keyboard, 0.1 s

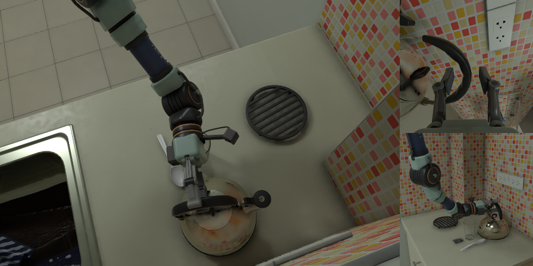R -34 629 120, 15 0 -99, -21 -98 -3, 48. Base. Camera 1680, -5 92 39, 100 5 0

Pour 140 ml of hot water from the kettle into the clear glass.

> d1 r1 s3
